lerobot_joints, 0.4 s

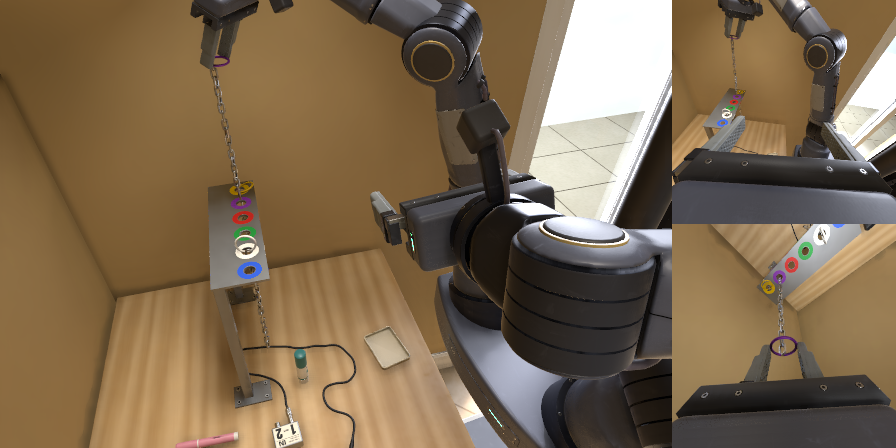R joints -36 27 -86 41 12 94 6, 475 -445 1401, 32 -30 -90, 68 73 0, 38. L joints -19 -1 -1 96 52 83 101, 315 15 1381, -17 -93 -33, -98 14 12, 110. Torso joints 578. Base. Camera 525 344 1645, -23 -75 -63, -95 32 -4
{"right_j1.pos": -36.4, "right_j2.pos": 27.0, "right_j3.pos": -86.4, "right_j4.pos": 41.2, "right_j5.pos": 12.4, "right_j6.pos": 94.4, "right_j7.pos": 6.1, "right_grip.pos": 34, "left_j1.pos": -18.7, "left_j2.pos": -0.9, "left_j3.pos": -1.2, "left_j4.pos": 95.6, "left_j5.pos": 51.6, "left_j6.pos": 83.3, "left_j7.pos": 100.9, "left_grip.pos": 100, "t1.pos": 578.1, "forward.pos": 0.0, "left.pos": 0.0, "turn_left.pos": 0.0}

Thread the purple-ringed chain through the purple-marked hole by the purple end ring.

{"right_j1.pos": -47.7, "right_j2.pos": 26.0, "right_j3.pos": -91.7, "right_j4.pos": 58.4, "right_j5.pos": 8.6, "right_j6.pos": 81.9, "right_j7.pos": 6.9, "right_grip.pos": 25, "left_j1.pos": -18.7, "left_j2.pos": -0.9, "left_j3.pos": -1.2, "left_j4.pos": 95.5, "left_j5.pos": 51.6, "left_j6.pos": 83.4, "left_j7.pos": 101.0, "left_grip.pos": 100, "t1.pos": 577.3, "forward.pos": 0.0, "left.pos": 0.0, "turn_left.pos": 0.0}
